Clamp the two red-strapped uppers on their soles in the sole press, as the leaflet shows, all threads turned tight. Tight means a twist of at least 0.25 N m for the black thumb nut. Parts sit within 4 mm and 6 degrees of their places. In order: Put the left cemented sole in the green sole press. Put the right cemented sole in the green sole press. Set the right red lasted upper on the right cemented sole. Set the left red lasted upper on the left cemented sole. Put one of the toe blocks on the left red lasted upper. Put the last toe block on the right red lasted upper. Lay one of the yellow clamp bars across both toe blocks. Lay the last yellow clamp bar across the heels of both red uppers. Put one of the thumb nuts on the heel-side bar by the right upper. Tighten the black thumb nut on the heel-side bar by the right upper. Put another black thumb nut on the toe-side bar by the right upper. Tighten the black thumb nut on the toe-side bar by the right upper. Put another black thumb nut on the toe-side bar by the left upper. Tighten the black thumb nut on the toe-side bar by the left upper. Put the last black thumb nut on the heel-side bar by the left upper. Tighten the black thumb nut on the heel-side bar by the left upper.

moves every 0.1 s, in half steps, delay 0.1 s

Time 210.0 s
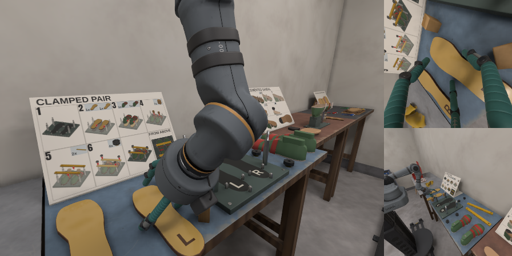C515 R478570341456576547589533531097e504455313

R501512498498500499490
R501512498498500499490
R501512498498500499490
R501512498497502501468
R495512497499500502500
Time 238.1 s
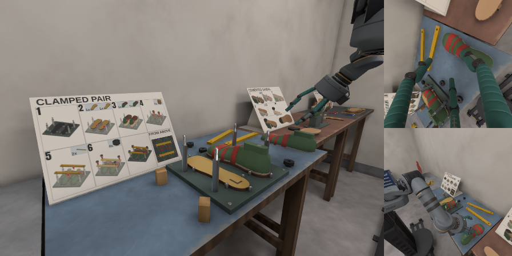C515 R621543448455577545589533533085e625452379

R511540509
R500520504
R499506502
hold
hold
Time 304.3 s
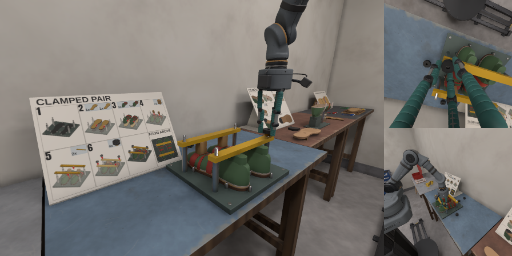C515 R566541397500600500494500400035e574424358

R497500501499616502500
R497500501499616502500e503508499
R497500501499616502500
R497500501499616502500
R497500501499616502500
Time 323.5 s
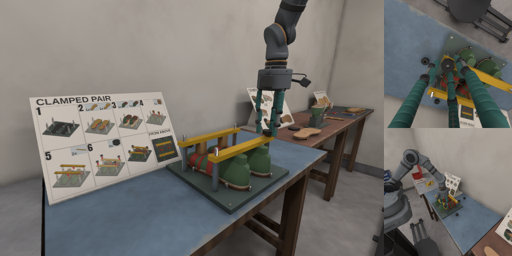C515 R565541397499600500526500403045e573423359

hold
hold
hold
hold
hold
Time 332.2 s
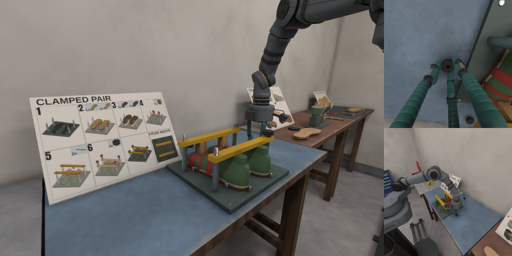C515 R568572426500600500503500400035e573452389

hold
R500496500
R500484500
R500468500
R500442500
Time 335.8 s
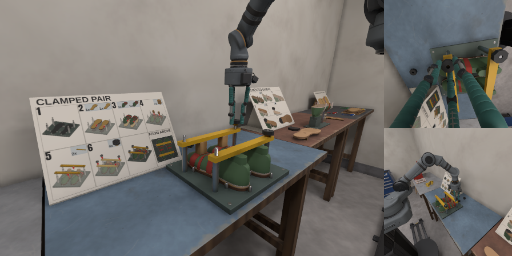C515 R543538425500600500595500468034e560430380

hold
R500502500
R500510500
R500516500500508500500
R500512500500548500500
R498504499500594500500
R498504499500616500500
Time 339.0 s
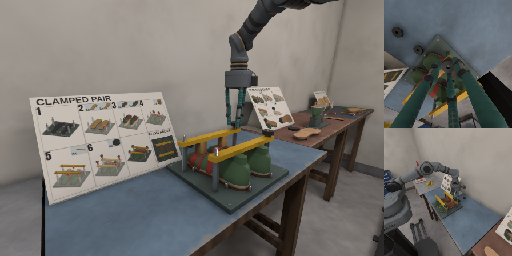C515 R544540425500600500583500556034e561446373

R498504499500500500511
hold
hold
hold
R502498501500494500500
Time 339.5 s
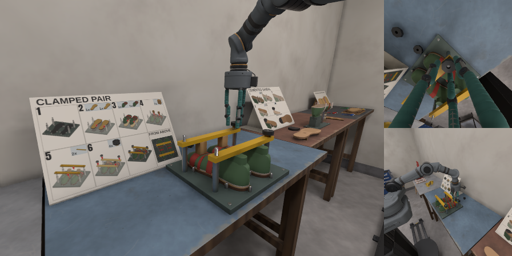C515 R543541425500600500583500556046e561446373

R502498501500452500500
R500500500500408500500
R499500502500388500500
R500500500500386500500
R500500500500386500500e500492500
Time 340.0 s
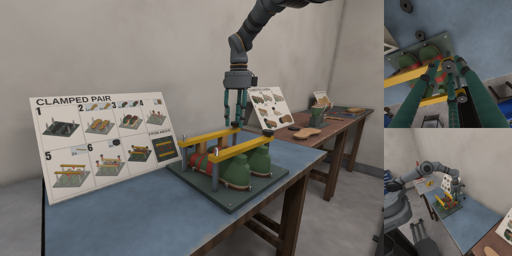C515 R543541425500600500530500595046e561443374

R500498500500384500500
R500498500500384500500
R500500500500386500500
R500500500500386500500
R500500500500384500500e500492504
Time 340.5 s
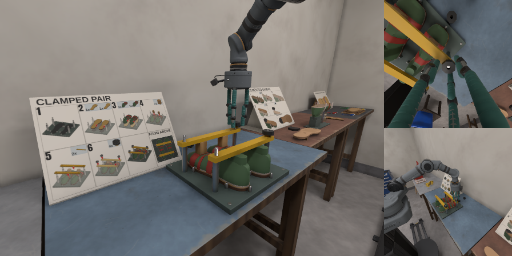C515 R543541425500600500429500571046e560440375

R502500501500384500500
R500500500500386500500
R499500502500386500500
R500500500498386499500e500492504
R500500500498386499500
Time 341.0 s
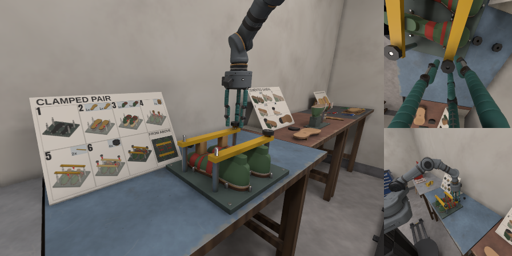C515 R543541425500600500405500470046e560437376

R500500500500384500500
R500500500500384500500
R500500500500386500500e501494503
R500500500500386500500
R500498500500386500500
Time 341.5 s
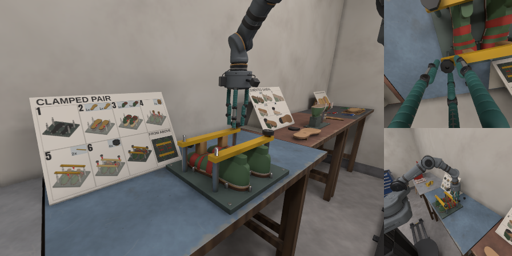C515 R543541425499600500483500401046e560435378

R500498500498384499500
R500500500499384497500
R500500500500386500500e500496504
R500500500500394500500
R501500498500434500500
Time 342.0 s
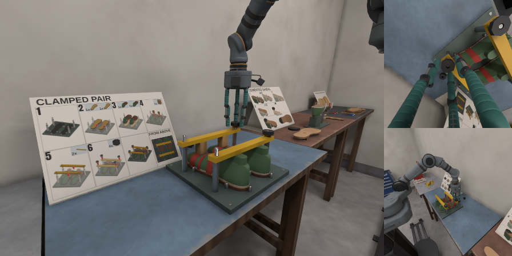C515 R543541425500600500579500439046e560432380

R500500500500476500500
hold
hold
R500500500500502500482
hold
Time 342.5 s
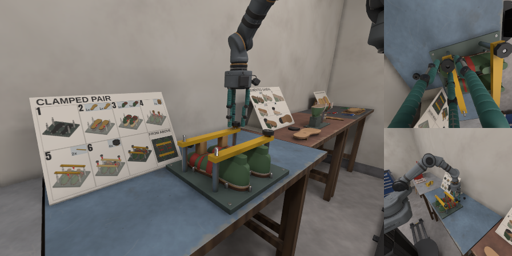C515 R543540425500600500590500456046e560432380

hold
hold
hold
hold
hold
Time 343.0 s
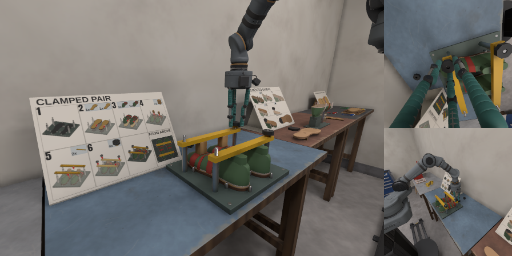C515 R544541425500600500589500455035e560432380

hold
R497500498500508500500
R497500498500548500500
R497500498500592500504
R497500498500612500500
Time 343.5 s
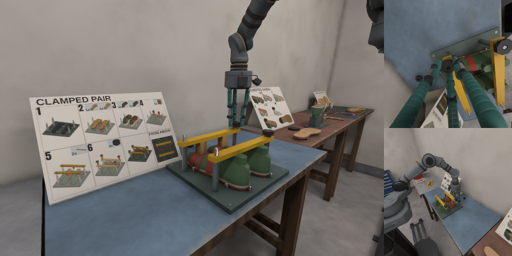C515 R544541425500600500576500435035e560433380

R497500498499616502500
R497500498499616502500e502514489
R497500498500616500500
R497500498502616501500
R497500498501618503500
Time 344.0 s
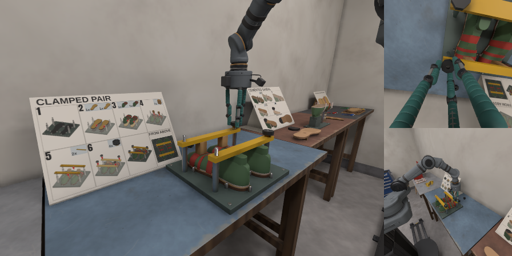C515 R544541425500600500478500402035e560435378

R497500498501618503500
R497500498502616501500
R496500500502616501500e499516490
R497500501501616503500
R498500499502616501500
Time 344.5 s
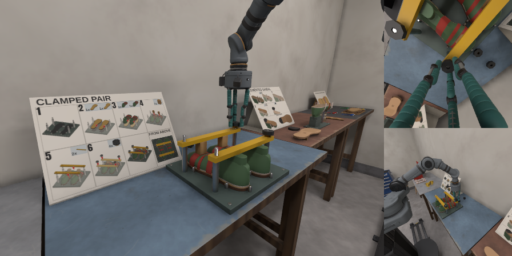C515 R544541425500600500403500474035e560438376

R497500501502616501500
R498500499502616501500
R498500499502616501500e502514489
R498500499502616501500
R498500499502616501500
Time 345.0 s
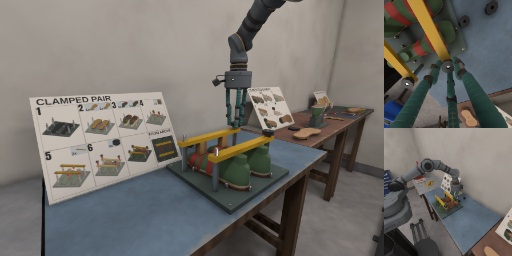C515 R544541425500600499433500574035e561441375

R498500499502616501500
R498500499500616500500
R498500499500614500500e501516491
R499500497500614500500
R499500497500616500500
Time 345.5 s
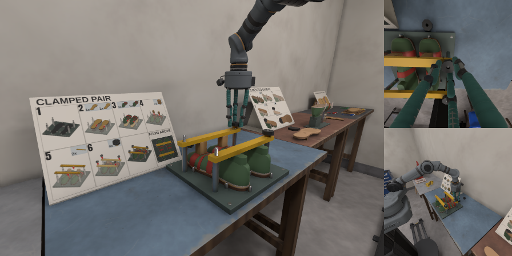C515 R543541425500600500535500594035e561444373

R499500497500608500500
R499500497500566500500
R499500497500524500500
hold
hold
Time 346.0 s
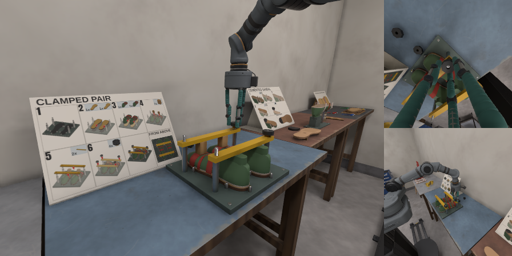C515 R544541425500600500584500555035e561445373

R499500497500498500511
hold
hold
hold
R502500501500492500500
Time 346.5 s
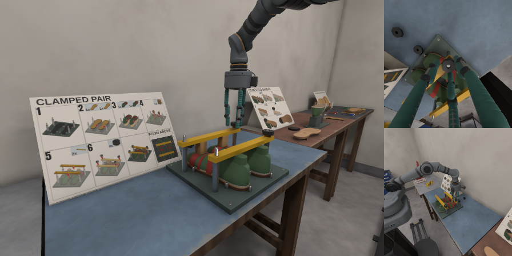C515 R543541425500600500583500555046e561445373

R502500501500452500500
R500500500500408500500
R500500500500388500500e500496500
R500500500500386500500
R500500500500386500500
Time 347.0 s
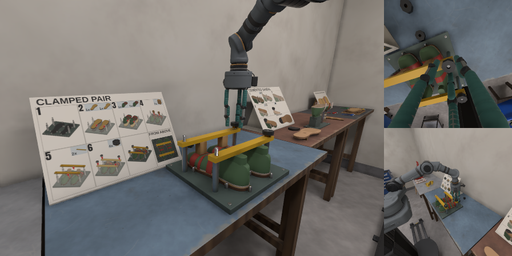C515 R543541425500600500530500596046e561444373

R499500502500384500500
R499500502500384500500
R500498500500386500500
R501498498500386500500
R500500500500386500500e500494504
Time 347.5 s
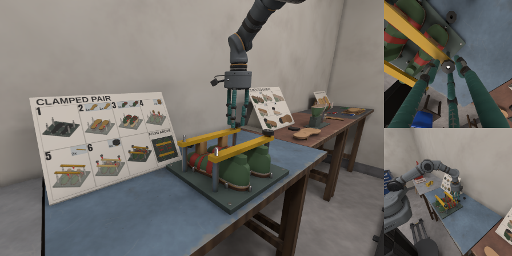C515 R543541425500600500429500571046e560440375

R500500500500384500500
R500500500500384500500
R500498500500386500500
R503500499498386499500
R500500500500386500500e500498504
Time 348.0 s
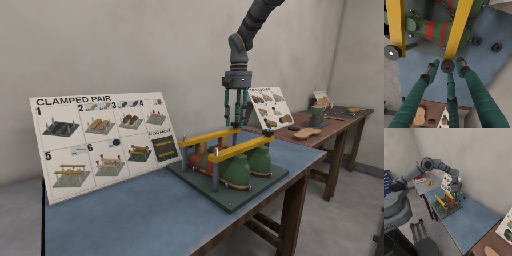C515 R543541425500600500405500470046e560437377

R500500500500386500500
R501500498500384500500
R500500500500384500500
R499500502499386497500
R499500502501386498500
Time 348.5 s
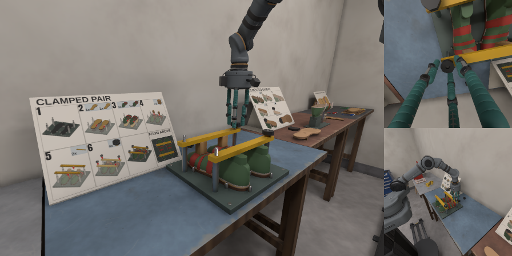C515 R544541425499600500483500401046e560434378

R500500500500384500500e500494507
R501500498498386499500
R500498500500386500500
R500500500500392500500
R500500500500434500500
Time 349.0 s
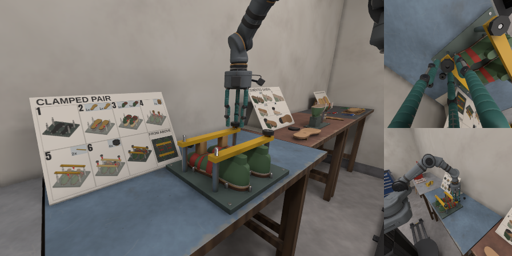C515 R543541425500600500579501439046e560432380

R500500500500478500500
hold
R500500500500500500500
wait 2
R500500500500500500482
hold
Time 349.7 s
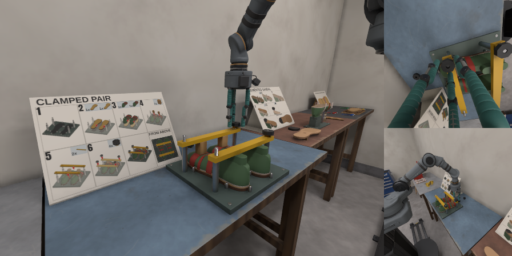C515 R543541425500600500590500456046e560431380

hold
hold
hold
hold
hold
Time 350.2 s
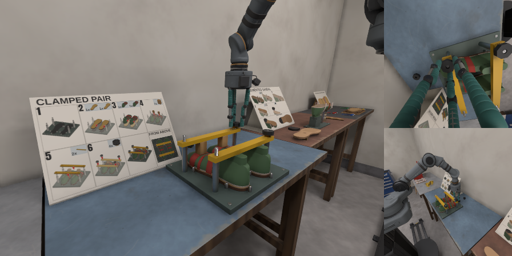C515 R544541425500600500590500456035e560431380

hold
R497500501500508500500
R497500501500550500500e499510490
R497500501500592500500
R498500499500612500500
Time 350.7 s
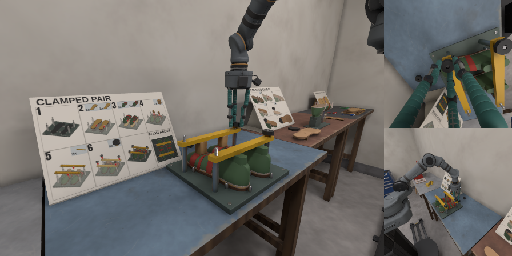C515 R544541425500600500576500435035e560433379

R497500501500616500500
R498500499499616502500
R498500499499616502500
R498500499500616500500e500514488
R498500499500616500500
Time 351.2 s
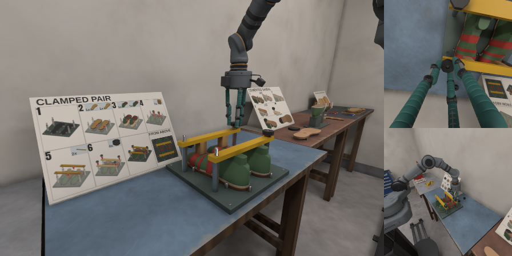C515 R544541425500600500477500403035e560435378

R498500499502614501500
R498500499502614501500
R498500499501616503500
R499500497502616501500
R499500497500616500500e501516491
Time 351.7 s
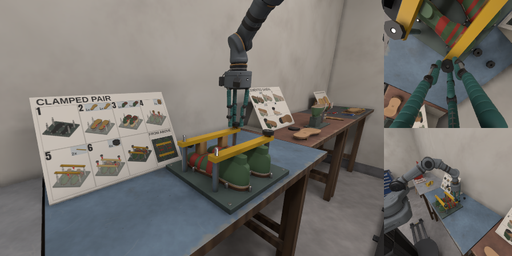C515 R543541425500600500403500475035e560438376

R499500497501616503500
R499500497502614501500
R499500497500614500500
R499500497500616500500
R499500497500616500500
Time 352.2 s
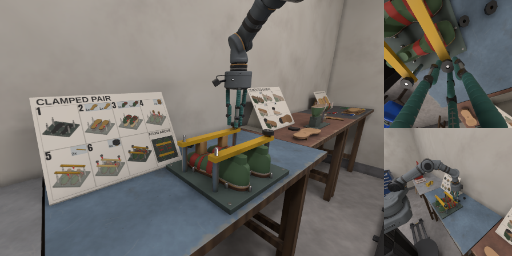C515 R544541425500600500433500574035e560441375

R499500497500616500500e502514489
R498500496502616501500
R498500496502616501500
R498500496500614500500
R497500498500614500500
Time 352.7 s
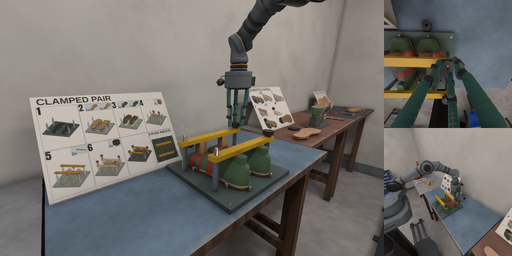C515 R544541425500600500535500593035e561444373

R497500498502608501500e500514493
R497500498502568501500
hold
hold
hold
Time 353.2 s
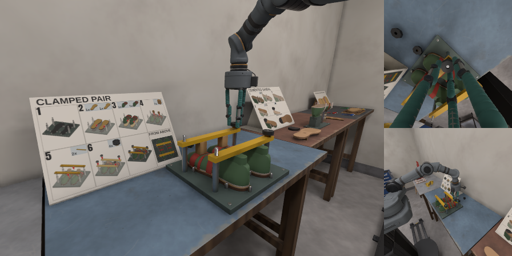C515 R544541425500600500584500555035e561446373

R497500498500500500511
hold
hold
hold
hold
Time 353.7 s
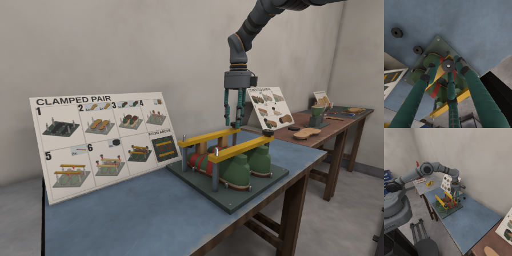C515 R543541425500600500584500555046e561446373

hold
R500500500500474500500
R500500500500426500500
R500500500500394500500
R502500501500386500500e500494504
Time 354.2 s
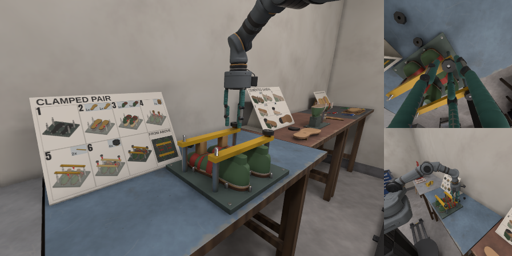C515 R543541425500600500550500587046e561444373

R502498501500386500500
R500498500500386500500
R500500500500384500500
R499500502500384500500
R500500500500386500500
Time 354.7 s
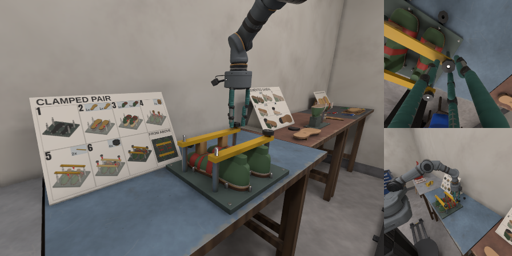C515 R543541425500600501446500584046e560441374

R500500500498386499500e499494506
R500500500498386499500
R500500500500386500500
R500500500500384500500
R500498500500384500500e501494503
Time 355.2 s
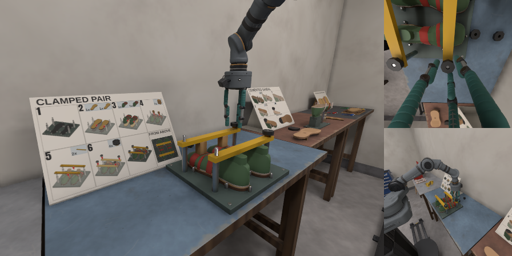C515 R543541425500600501400500491046e560438376

R500500500498386499500
R501500498498386499500
R501498503500386500500
R500500500500386500500
R500500500500384500500
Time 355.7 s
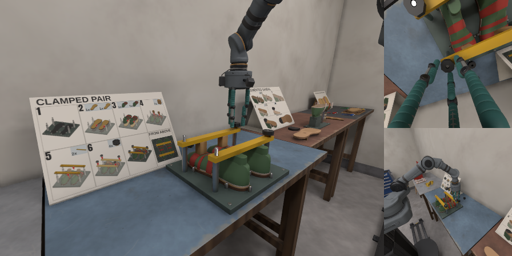C515 R543541425500600501462500408046e560435378

R500500500498384499500e500496504
R500500500498386499500
R499500497500386500500
R500500500500386500500
R500500500500384500500
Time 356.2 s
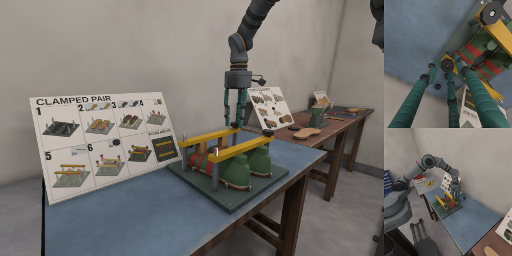C515 R543541425500600500564500424046e560433379

R500500500500410500500
R500500500500458500500
hold
R500500500500500500500
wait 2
R500500500500500500482
hold
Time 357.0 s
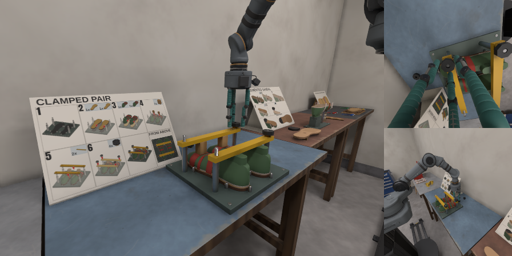C515 R543541425500600500590500456046e560431381

hold
hold
hold
hold
hold
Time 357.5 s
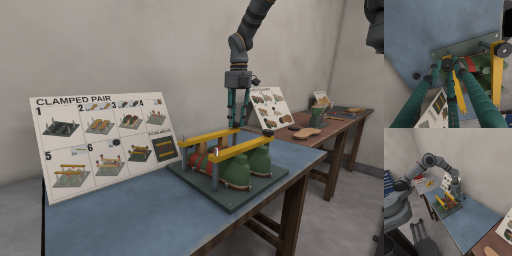C515 R543541425500600500590500456035e560431381

hold
R500500500500526500500e500510493
R500500500500574500500
R500500500500606500500
R500500500500614500500
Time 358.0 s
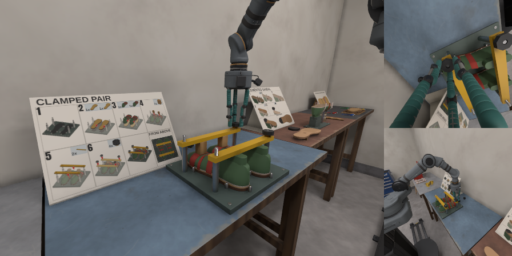C515 R543541425500600500568500427035e560433379

R501500498500614500500
R501500498500614500500
R499500497500616500500e500512488
R499500497500616500500
R499500497500614500500
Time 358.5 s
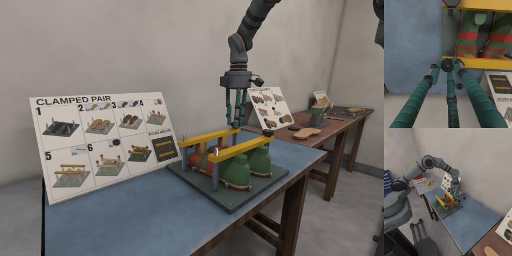C515 R544541425500600500467500406035e560436378

R499500497500614500500
R499500497500616500500
R498500496500616500500e500514488
R498500496500616500500
R498500496502616501500
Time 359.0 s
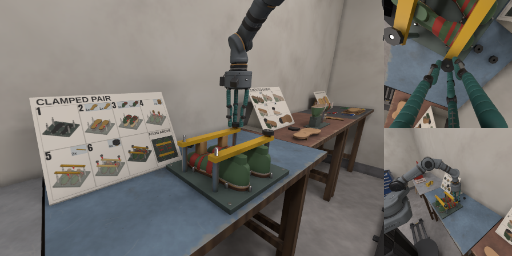C515 R544541425500600500401500486035e560439376

R498500496502614501500
R497500498500614500500
R497500498502614501500
R497500498502616501500e501514487
R497500498502616501500
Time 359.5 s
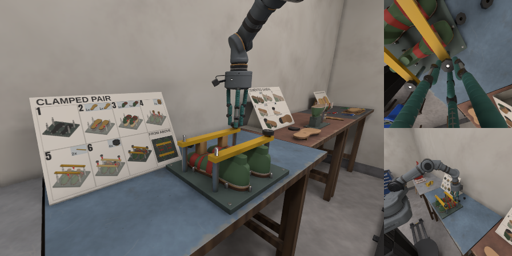C515 R544541425500600500442500581035e561441375

R497500498502614501500
R496500500502614501500
R496500500502616501500
R497500501502616501500
R497500501502614501500e502516489
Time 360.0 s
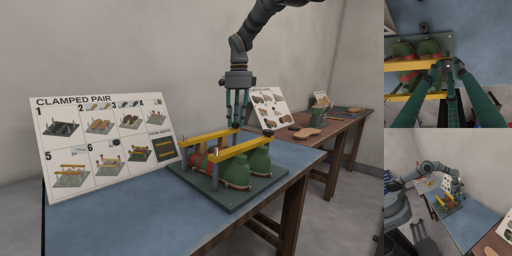C515 R544541425500600500546500589035e561444374

R497500501502588501500
R497500501502542501500
hold
R497500501502502501500
hold
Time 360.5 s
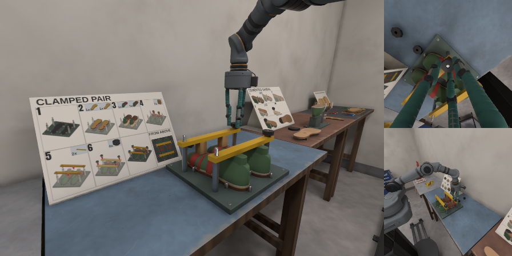C515 R544541425500600500583500555035e561446373

hold
R497500501502500501511
hold
hold
hold
